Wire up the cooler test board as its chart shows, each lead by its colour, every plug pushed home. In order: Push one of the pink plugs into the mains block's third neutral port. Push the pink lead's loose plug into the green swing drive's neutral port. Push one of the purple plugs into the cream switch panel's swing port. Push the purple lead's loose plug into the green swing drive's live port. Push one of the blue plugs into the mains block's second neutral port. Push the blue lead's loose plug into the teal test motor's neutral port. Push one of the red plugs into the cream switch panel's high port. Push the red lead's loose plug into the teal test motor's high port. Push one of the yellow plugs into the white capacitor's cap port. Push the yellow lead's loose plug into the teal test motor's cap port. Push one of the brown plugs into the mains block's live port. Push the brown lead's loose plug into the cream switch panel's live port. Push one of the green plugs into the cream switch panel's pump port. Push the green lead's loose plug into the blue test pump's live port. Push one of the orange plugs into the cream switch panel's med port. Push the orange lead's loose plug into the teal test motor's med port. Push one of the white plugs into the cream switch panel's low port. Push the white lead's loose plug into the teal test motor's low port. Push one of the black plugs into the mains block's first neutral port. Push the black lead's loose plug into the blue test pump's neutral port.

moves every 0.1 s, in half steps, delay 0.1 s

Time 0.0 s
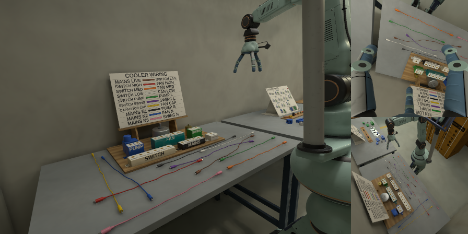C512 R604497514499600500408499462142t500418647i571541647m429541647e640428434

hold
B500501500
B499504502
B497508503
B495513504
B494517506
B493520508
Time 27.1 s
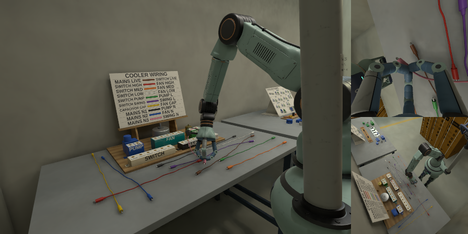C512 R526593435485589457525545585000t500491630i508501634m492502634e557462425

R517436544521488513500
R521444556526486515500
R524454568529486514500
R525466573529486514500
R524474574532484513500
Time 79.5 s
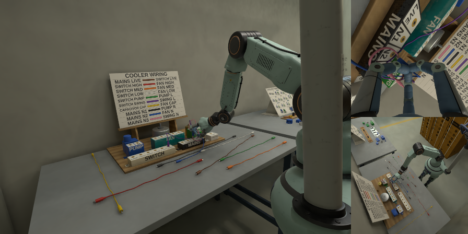C512 R521584512437551559463414534000t500492630i507501635m492501635e569473439

hold
R500502500
R502506501501500503500
R503510499
R503510499501500503500
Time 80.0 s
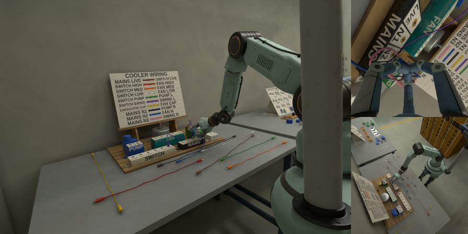C512 R522585512436550559464413534000t500492630i507501635m492501635e569475440

R500510500
R500510500
R500512500
R500514500498500499500
R500516500495500496500i478490480
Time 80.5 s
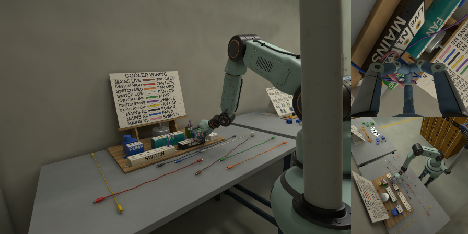C512 R522588512436549559464413533000t500492630i507502635m492502635e569477441

R500518500493500495500
R500520500495500496500
R500524500m522489480
R500524500497500497500
R500524500t500508494
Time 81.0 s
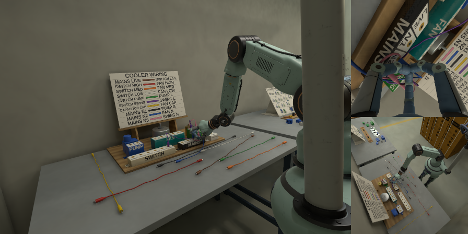C512 R522589512437551558462414535000t500494630i507504635m492504635e569477442

R500522500
Rm523487480
R500516500
R500510500
R500506500
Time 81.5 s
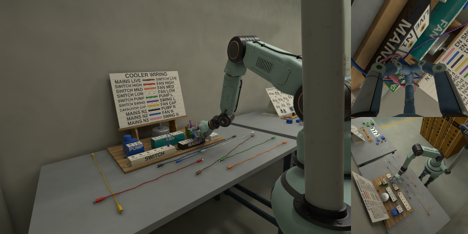C512 R522590511437552558462415535000t500494630i507505635m492504635e569477441

R500504500t500508493
R500504500
Ri477488480
hold
hold
R499504502
